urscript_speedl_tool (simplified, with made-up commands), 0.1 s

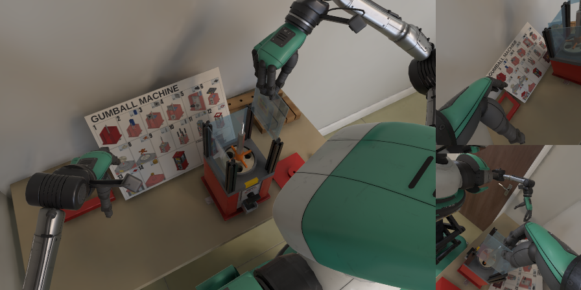R 122 494 473, -4 99 -14, -79 -11 -60, 0, tips 16 38 124, 24 53 125, 8 50 125, -10 43 56, -22 42 51. L -227 608 300, -1 100 0, 9 0 -100, 96, tips 15 16 121, 21 -108 123, 4 -110 123, -13 -111 119, -28 -108 100. Base. Camera 925, 1 83 56, 100 -1 0

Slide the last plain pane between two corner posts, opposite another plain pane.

right: speedl(in_tool([-0.007, -0.001, 0.013, 0.00, 0.05, 0.01]), a=5)
right: rq_move(255)
right: set_thumb([0.000, 0.000, 0.000])
right: set_index([0.000, 0.000, 0.000])
right: set_middle([0.000, 0.000, 0.000])
right: set_ring([0.000, 0.000, 0.000])
right: set_little([0.000, 0.000, 0.000])
left: speedl(in_tool([0.000, 0.000, 0.000, 0.00, 0.00, 0.00]), a=5)
left: rq_move(0)
left: set_thumb([0.000, 0.000, 0.000])
left: set_index([0.000, 0.000, 0.000])
left: set_middle([0.000, 0.000, 0.000])
left: set_ring([0.000, 0.000, 0.000])
left: set_little([0.000, 0.000, 0.000])
set_base([0.000, 0.000, 0.00])
